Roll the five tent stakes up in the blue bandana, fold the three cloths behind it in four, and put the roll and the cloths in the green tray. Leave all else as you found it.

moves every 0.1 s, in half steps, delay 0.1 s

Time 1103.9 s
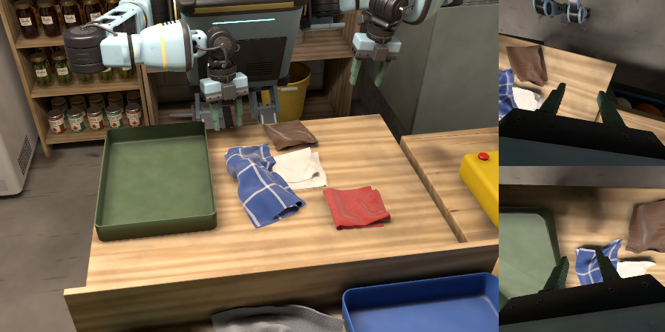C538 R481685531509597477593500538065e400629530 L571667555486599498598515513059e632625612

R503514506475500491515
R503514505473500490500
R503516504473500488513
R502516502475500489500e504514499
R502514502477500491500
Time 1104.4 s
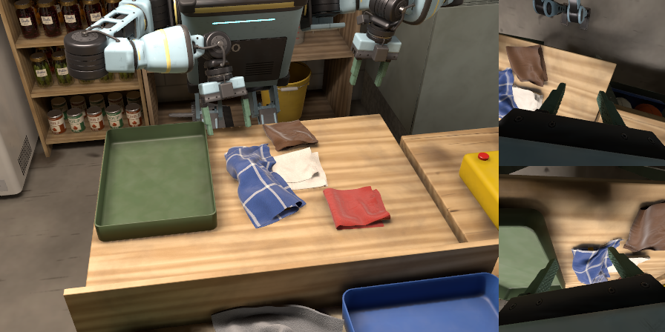C538 R482689532518588456592500538100e400632530 L571667555486599498598515513059e632625612

R502506502485498494500
hold
hold
hold
hold
hold
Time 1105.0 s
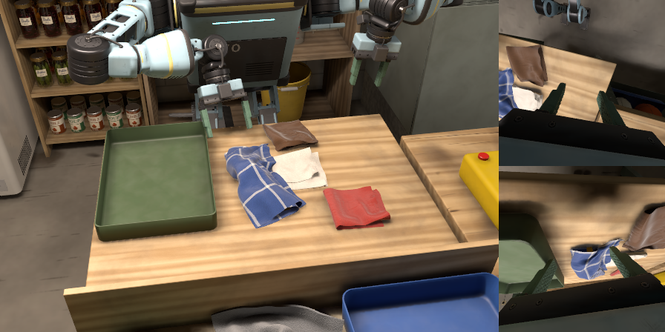C538 R482691533522582447592500539100e401634529 L571667555486599498598515513059e632625612

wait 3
R506482501513502506500 L484498470501492496513
R512464502527502512500 L470496441503484492525
R516456500533500512500 L465496431505482491500
R518460504533498512495 L467498433503482490511
R525464507531500512500e535466497 L470498441501486492500
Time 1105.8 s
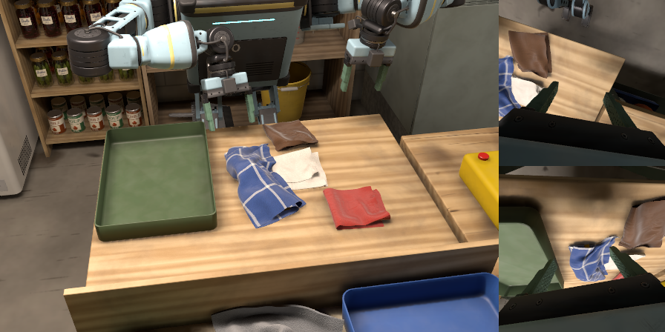C538 R485683533515592463592500538100e404627529 L565667543491600499597509524090e625619594

R531470510531500512490e543476494 L472498450501490494507
R537474511529500512500e549486493 L476500456501490494500e468482451
R537478513529500512495 L477502459501490494507e468484455
R539476513529500512500 L477498459499492494500e467482459
R537480513527500512500 L479500463501492494500
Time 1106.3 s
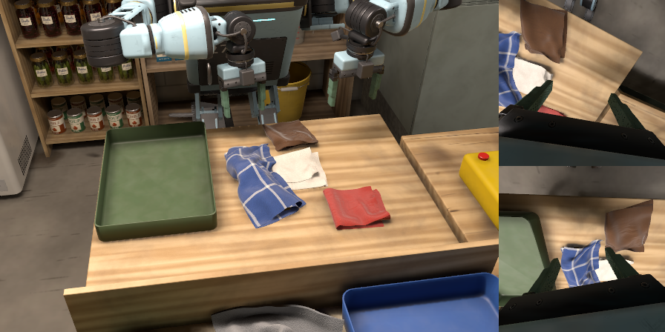C538 R494675536504599490592500538084e417623527 L558666530498600500594502534105e616614580

R521486507515500506500 L487500476
hold
R500500500500500500500 L500500500498500500500
hold
hold
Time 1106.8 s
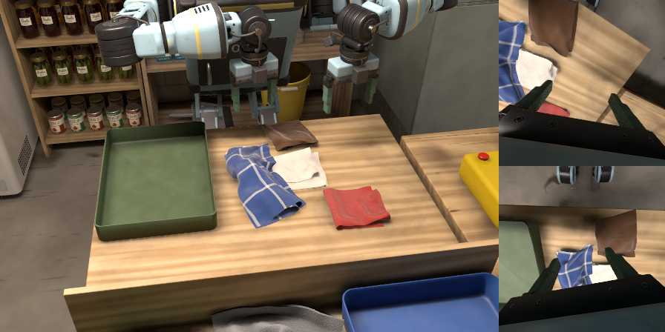C538 R498673537500600500592500539084e422623527 L556666526500600500593500537105e613613577

hold
hold
B502498500
B507493500
L498500498 B513485500
B519478500
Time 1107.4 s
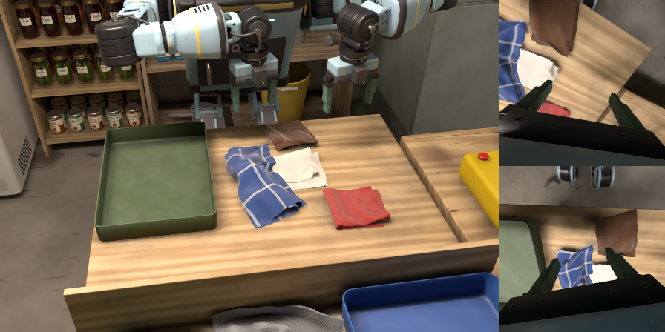C538 R496673535500600500592500539084e419623524 L555666525500600500593500537105e611613574

B525473500
B528469500
B529467500
B528468500
B525472500
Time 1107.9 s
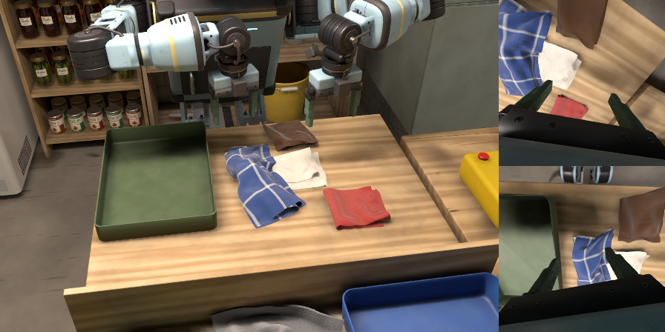C538 R484673521500600500592500539084e408623510 L542666510500600500593500537105e600613561

B521477500
B516483500
B509490500
hold
hold
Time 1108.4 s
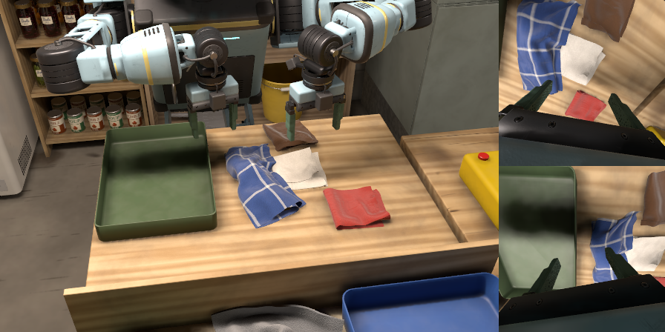C538 R473673508500600500592500539084e398623499 L532666498500600500593500537105e590613549

hold
hold
hold
hold
hold
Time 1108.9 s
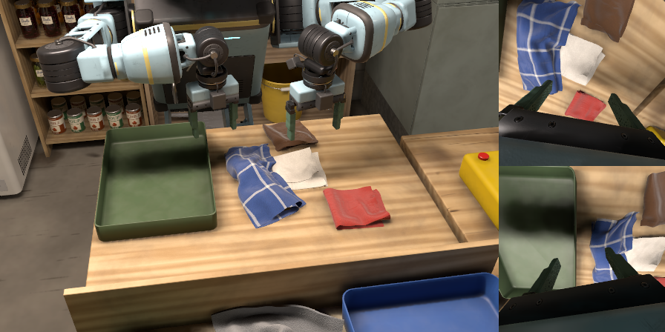C538 R474673509500600500592500539084e398623499 L532666498500600500593500537105e590613549

R513504510500502500505 L483506479500498500500
R526508518500504500511 L466514455500496500500
R532510518500504500500 L459516446500496500500
R532510518500506500505 L459516448500496500500
R530512520500506500500 L460516450500496500500
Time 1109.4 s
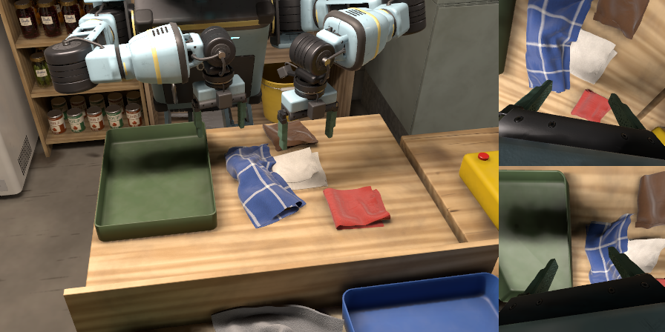C538 R479675512500600500593500536100e405623499 L525669489500600500592500539105e581614539

R528514520500504500500 L462520452500496500500
R524516517500504500500 L465526457500496500500
R522520517500504500503 L471530462e464510471
R520524515 L475534464498498502500e469510476
R518526513500502498500 L474534468
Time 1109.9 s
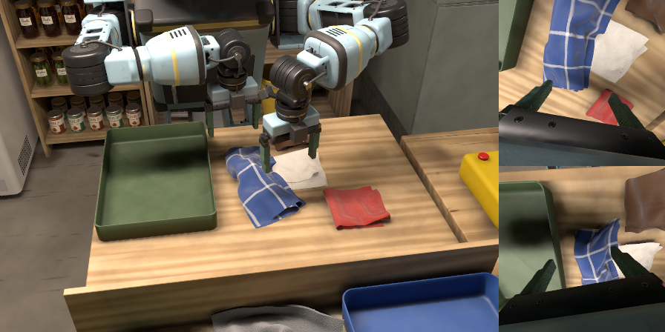C538 R485679517499600500595501532103e411625499 L516675478500600501591499542105e572616531

R518526513500504498500 L474536468500498500500
R516524512 L478534471
R509514507 L486520482
L495508493
R500500502
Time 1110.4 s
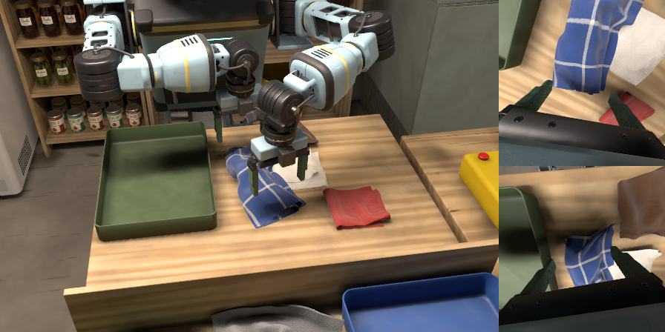C538 R490685520500600500595500530103e416628499 L510683470500600501590500543105e564621525

hold
hold
hold
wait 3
L498514502500498500503
L494530501500496500504
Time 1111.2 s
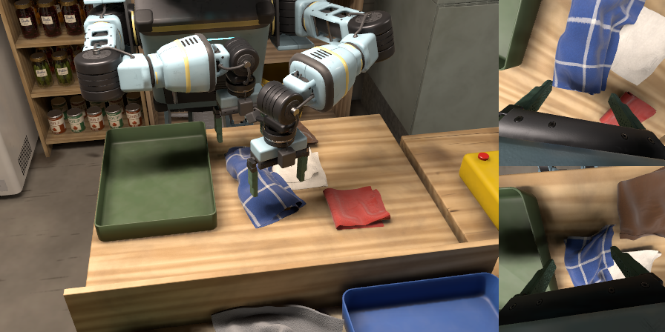C538 R490685520500600500595500530103e416628499 L510683470500600500590500543106e564621525

L494538501500496500500
L494536501500496500500
L494534501
L496530501
L498526502e500506500
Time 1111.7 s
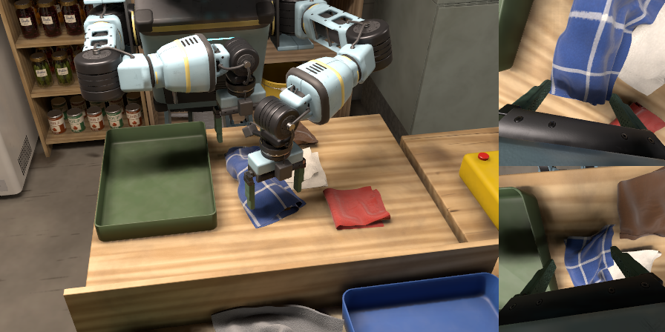C538 R490685520500600500595500530103e416628499 L509693471500600500589500546109e563625524

L500522500
L500520500
L498516500
L498514500
L500512500
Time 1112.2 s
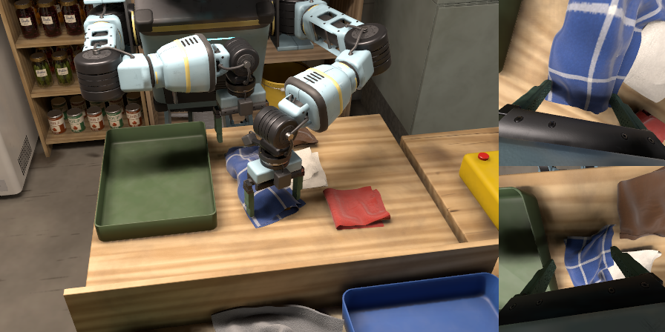C538 R490685520500600500595500530103e416628499 L509698471500600500589500546109e562628523

L500506500
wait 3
L500502500
hold
L500502500
hold
hold
L500502500
hold
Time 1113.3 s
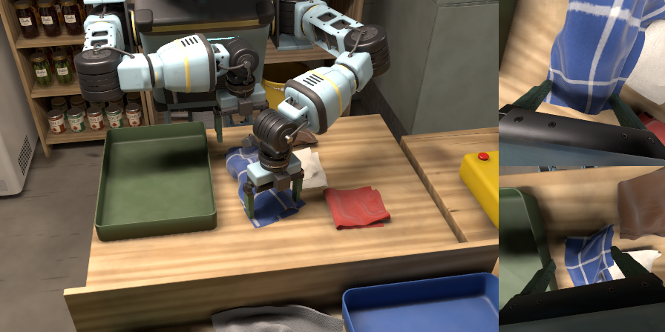C538 R490685520500600500595500530103e416628499 L508700471500600500589500546109e562628523

hold
L500504500
hold
hold
L500504500500500500494
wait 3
L500504500500500502493
hold
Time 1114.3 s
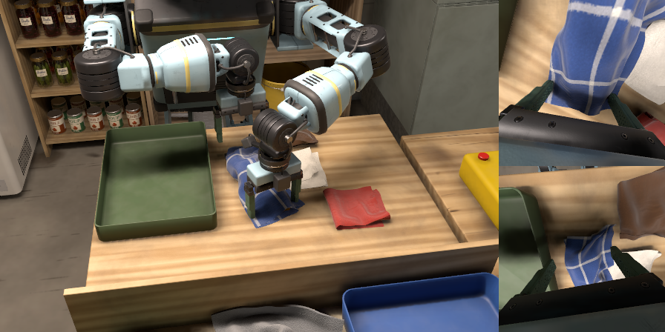C538 R490685520500600500595500530103e416628499 L508700471500600500589500546103e562629523

L498504500
L498504498500500500500
L498504498500500500494
hold
hold
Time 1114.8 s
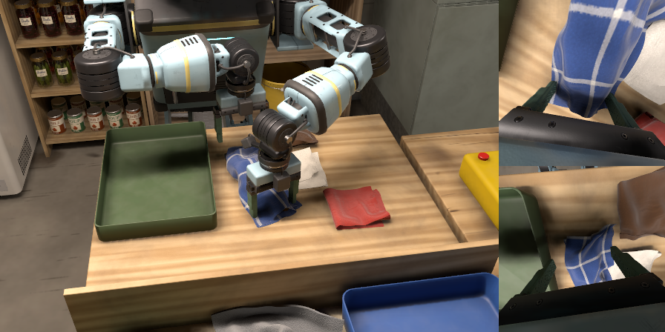C538 R490685520500600500595500530103e416628499 L508700470500600500589500546091e562629523

hold
L500504500500500500494
L498504500
hold
hold
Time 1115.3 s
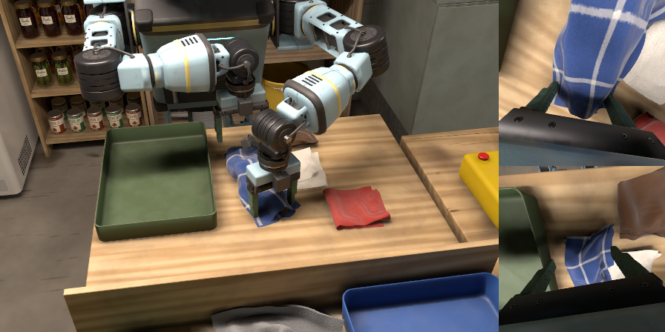C538 R490685520500600500595500530103e416628499 L508700470500600500589500546085e562629523

L500504500500500502494
hold
hold
L498504500
L498504500500500500494
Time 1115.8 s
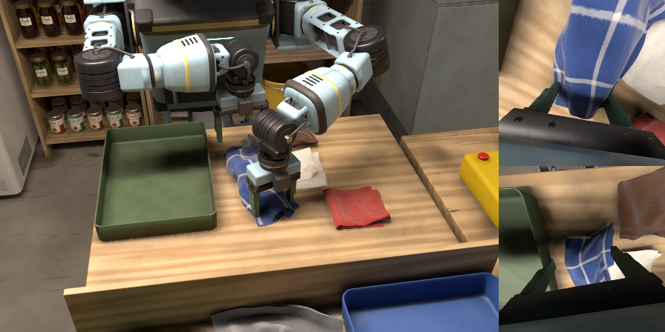C538 R490685520500600500595500530103e416628499 L508700470500600500589500546079e562629523

hold
hold
hold
L498504500500500502494
hold
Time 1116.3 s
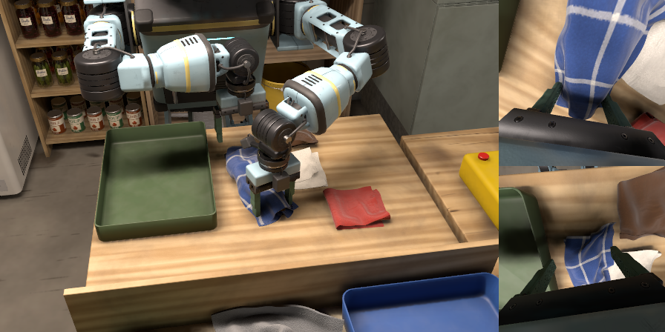C538 R490685520500600500595500530103e416628499 L508700470500600500589500546068e562629523

hold
hold
L498504500500500500493
hold
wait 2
L498504500500500502494
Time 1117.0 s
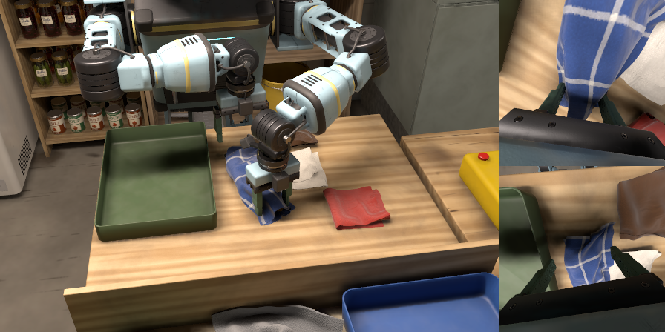C538 R490685520500600500595500530103e416628499 L508700470500600500588500547061e561629523

hold
hold
L498504500500500500494
hold
hold
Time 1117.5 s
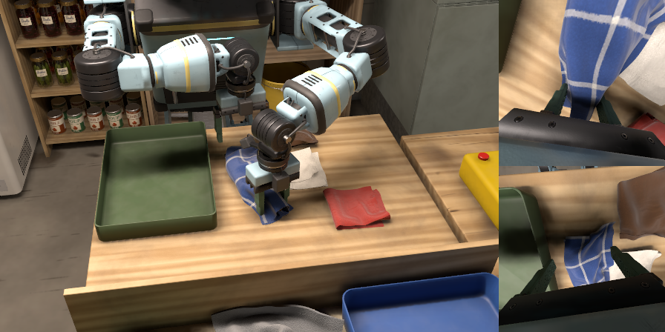C538 R490685520500600500595500530103e416628499 L508700470500600500588500547050e561629523

L498504500500502502493
hold
hold
L500504500500500500493
hold
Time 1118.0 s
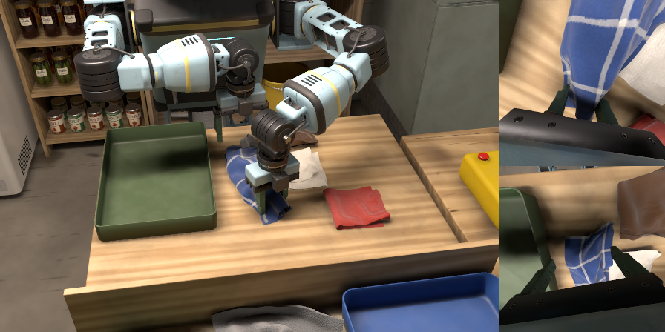C538 R490685520500600500595500530103e416628499 L507700470500600500589500546038e561629523

hold
hold
L498504500500500500494
hold
hold
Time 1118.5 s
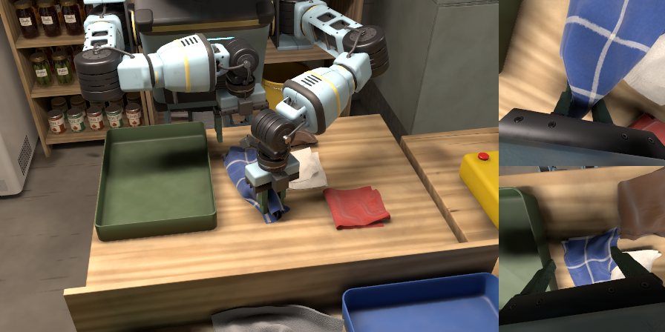C538 R490685520500600500595500530103e416628499 L507700470500600500588500547032e561629523

L500504500502500502493
hold
L500504500500500500500
hold
L500504500500502500493
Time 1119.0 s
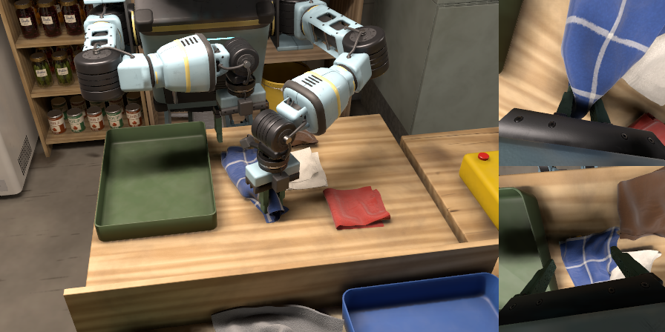C538 R490685520500600500595500530103e416628499 L507700470500600500588500547026e561629523

hold
hold
hold
L498504500500500500493
hold
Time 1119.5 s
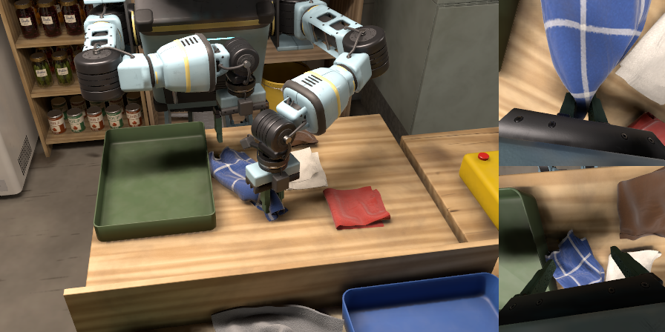C538 R490685520500600500595500530103e416628499 L508700470500600500589500546021e561629523

hold
hold
L498504500500500502493
L498504500500500502504
L498504500500498500500
hold
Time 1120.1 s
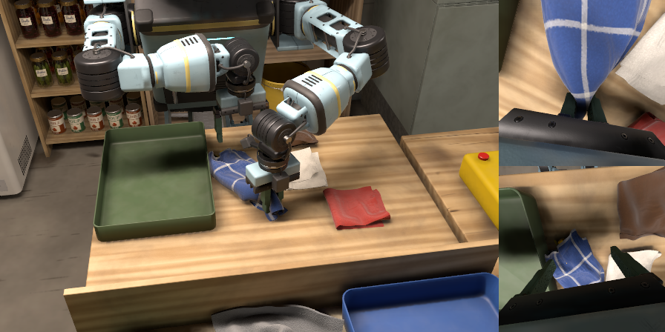C538 R490685520500600500595500530103e416628499 L508700470500600500589500546019e561629523

hold
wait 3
L498500502
L498498502500502500500
L496494499500504500500
L496492499
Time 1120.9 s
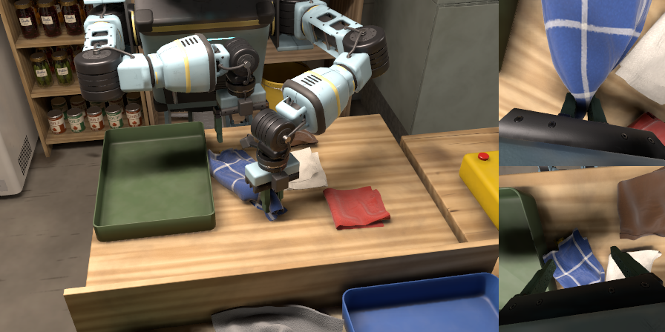C538 R490685520500600500595500530103e416628499 L507699470500600500589500545018e561629523

L496492499500502500500
L498492500500504500500
L498490500500504502500
L496492501502506502504
L496492501502508500500
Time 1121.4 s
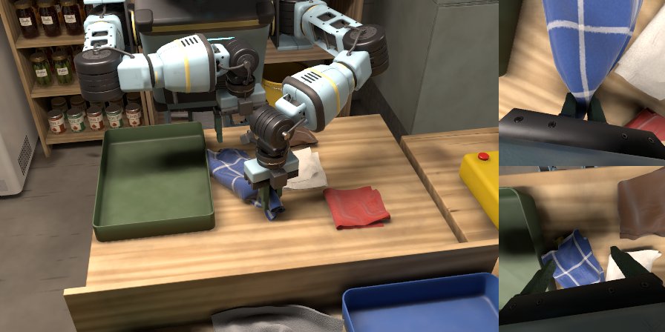C538 R490685520500600500595500530103e416628499 L507697470500600500591501542017e561628523

L496492501500508500500
L496492501500506500504
L496492501500506500500
L496492499500508500500
L496492499500508500500e496490499
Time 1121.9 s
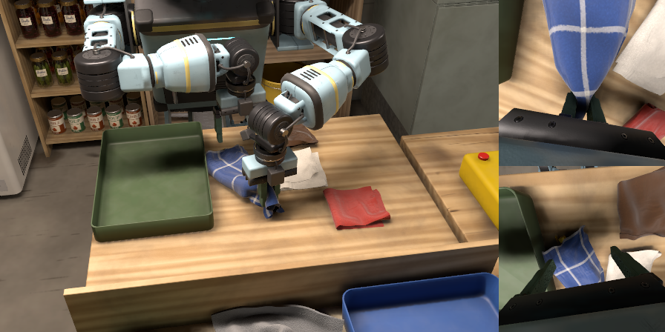C538 R490685520500600500595500530103e416628499 L506695470500600500594500535017e561627523

L498492502500508500500
L498492502500508500500
L498492502500508500500
L496492499500506500500
L496494499500504500500
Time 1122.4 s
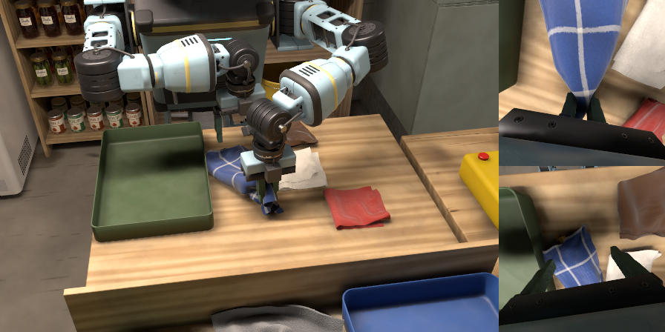C538 R490685520500600500595500530103e416628499 L505693471500600500596500528017e560626523

hold
hold
hold
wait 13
L502496498
L504492497498498498500
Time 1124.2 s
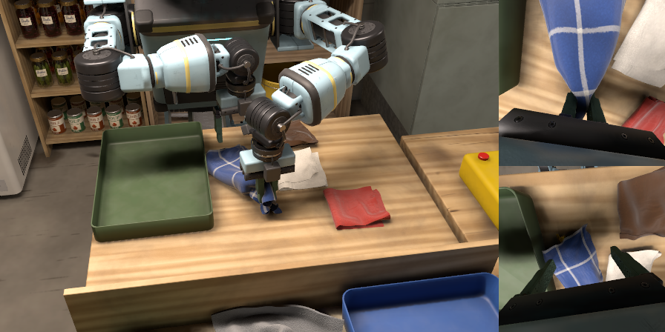C538 R490685520500600500595500530103e416628499 L504693470500600500596500527017e560625523

L507490495498496498500
L507490495498496500500
L507490495498496500500
L505490495498496500500
L505492495
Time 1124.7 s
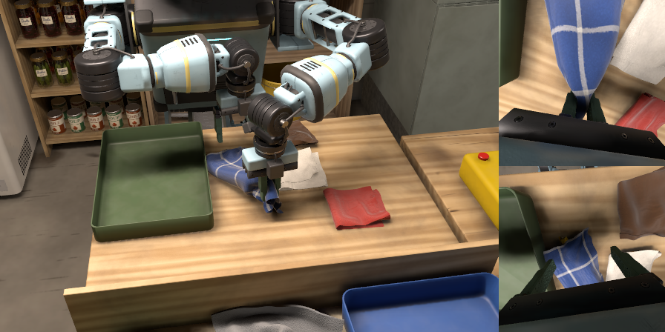C538 R490685520500600500595500530103e416628499 L506690469501600498595500531017e561624523

L505490495498496498500
L505490495
L505490495498498500500
L507490495498496500500
L507490495498496500500
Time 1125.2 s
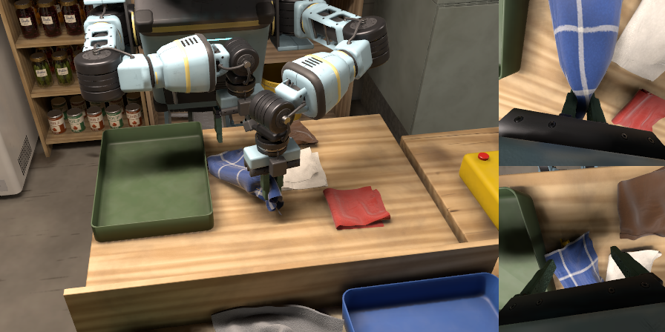C538 R490685520500600500595500530103e416628499 L508687467501600496594500534017e561623523

L505490495498496500500
L505490495498496500500
L507492495498496498500
L506492497498498498500
L502494498498498500500
